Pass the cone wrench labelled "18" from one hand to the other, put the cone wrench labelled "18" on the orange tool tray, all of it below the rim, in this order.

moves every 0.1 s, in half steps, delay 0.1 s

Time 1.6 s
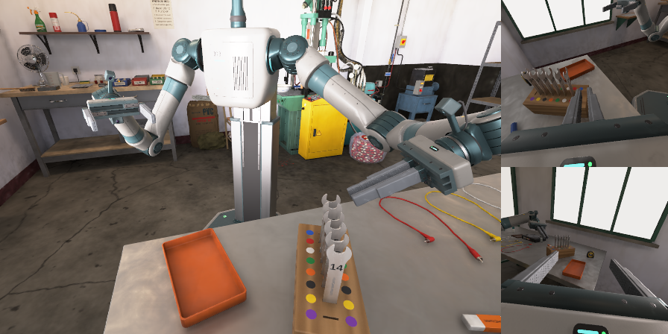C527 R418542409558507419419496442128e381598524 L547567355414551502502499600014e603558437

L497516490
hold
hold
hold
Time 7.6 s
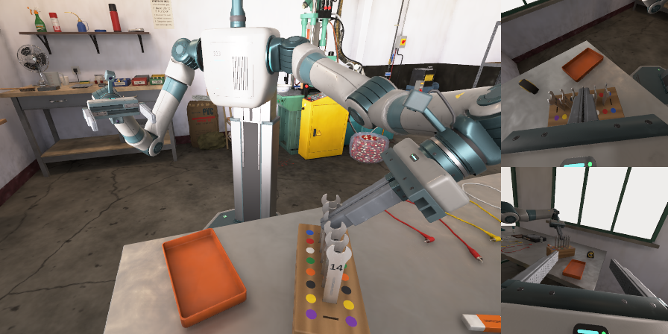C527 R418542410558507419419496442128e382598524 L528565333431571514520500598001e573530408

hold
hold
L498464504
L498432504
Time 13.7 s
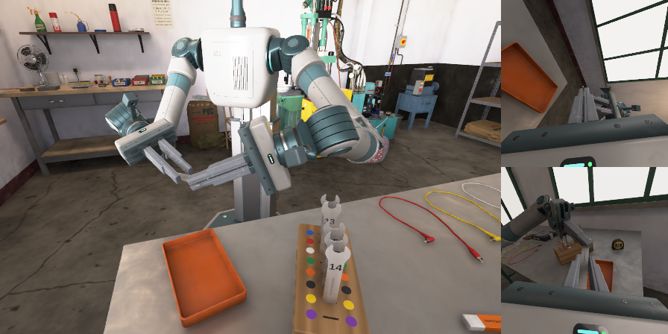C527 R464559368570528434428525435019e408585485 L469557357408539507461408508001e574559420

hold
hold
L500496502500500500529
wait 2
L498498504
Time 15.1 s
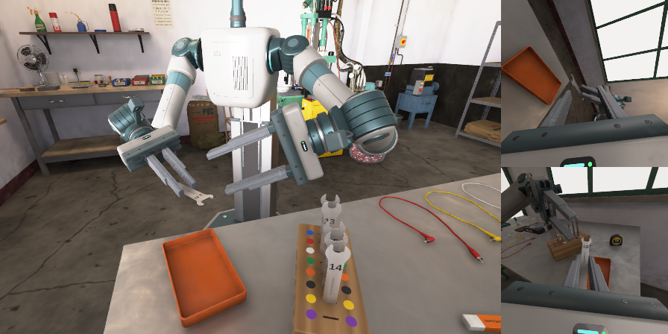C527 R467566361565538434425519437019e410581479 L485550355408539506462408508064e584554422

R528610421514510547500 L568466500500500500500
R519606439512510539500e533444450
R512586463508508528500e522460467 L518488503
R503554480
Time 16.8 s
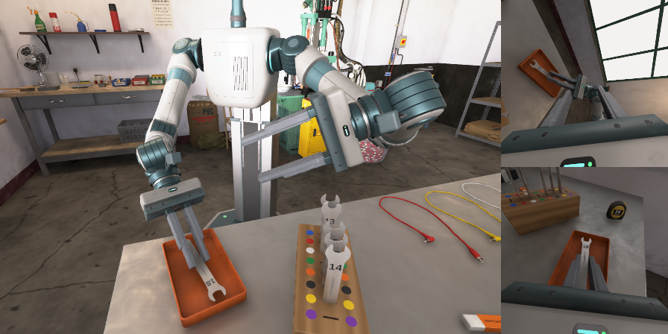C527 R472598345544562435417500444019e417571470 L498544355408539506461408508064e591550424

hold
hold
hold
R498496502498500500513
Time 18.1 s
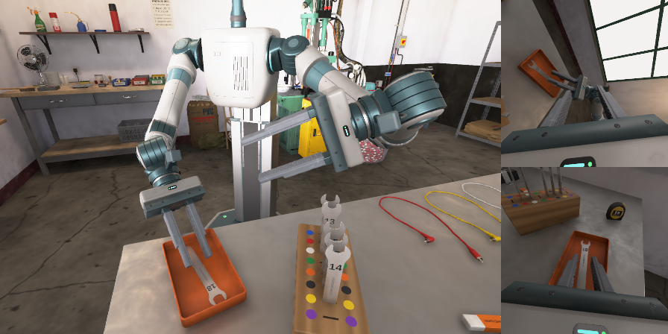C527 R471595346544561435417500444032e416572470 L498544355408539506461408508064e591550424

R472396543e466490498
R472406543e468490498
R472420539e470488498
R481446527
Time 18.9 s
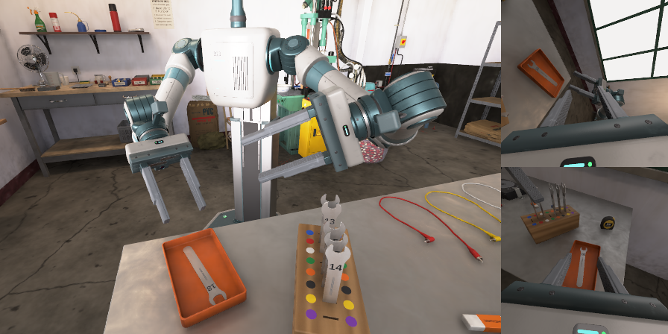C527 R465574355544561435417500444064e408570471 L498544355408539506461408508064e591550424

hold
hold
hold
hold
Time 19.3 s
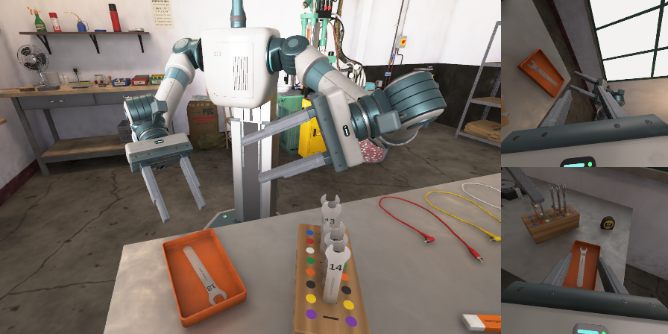C527 R465574355544561435417500444064e408570471 L498544355408539506461408508064e591550424

hold
hold
hold
hold
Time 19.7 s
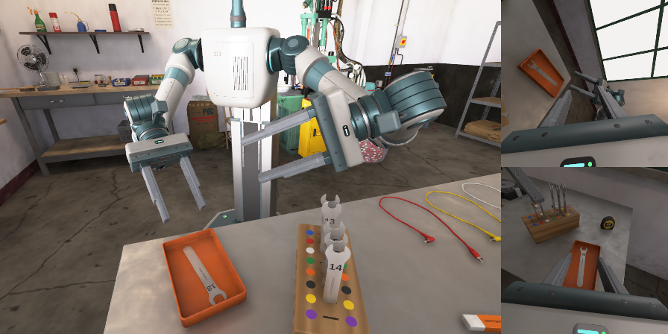C527 R465574355544561435417500444064e408570471 L498544355408539506461408508064e591550424

done
